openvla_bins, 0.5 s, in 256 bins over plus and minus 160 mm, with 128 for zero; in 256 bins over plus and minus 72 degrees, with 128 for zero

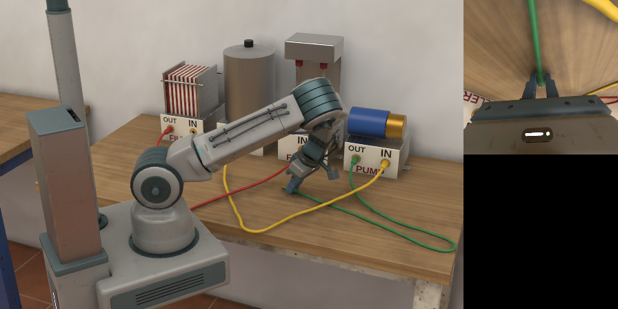R 179 100 1837, -32 70 64, -64 34 -69, 17. Base. Camera 898, -3 -90 -43

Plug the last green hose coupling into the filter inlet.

117 97 121 128 134 131 0 128 128 128
